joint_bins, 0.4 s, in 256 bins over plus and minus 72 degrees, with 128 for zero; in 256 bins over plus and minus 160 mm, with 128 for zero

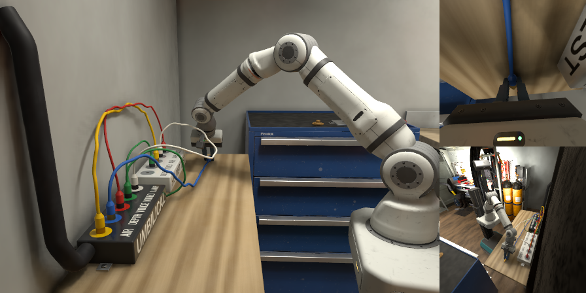R joints 22 44 82 -36 45 -96, 656 -346 18, 7 -48 -87, 99 14 0, 15. Torso joints 420. Camera 297 844 379, 25 -94 -25, -97 -26 0

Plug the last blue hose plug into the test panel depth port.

129 125 126 138 132 123 1 128
